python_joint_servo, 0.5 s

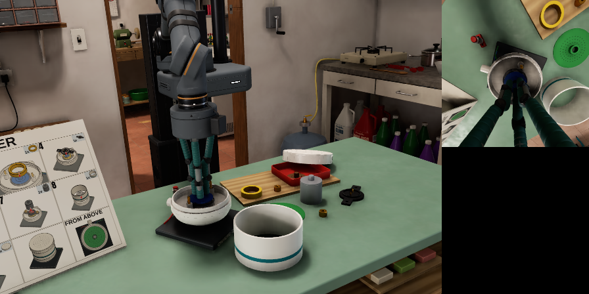R joints 47 -30 53 82 -14 53 -33, 590 -245 93, 0 0 -100, -2 100 0, 12. Torso joints 862. Camera 1381 -588 499, -84 43 -33, 47 88 -6
arm.servo_j([0.815, -0.515, 0.917, 1.422, -0.246, 0.933, -0.572])
arm.gripper.move(0.012)
torso.move(0.862)

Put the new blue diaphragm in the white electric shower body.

arm.servo_j([0.815, -0.515, 0.940, 1.423, -0.238, 0.906, -0.564])
arm.gripper.move(0.008)
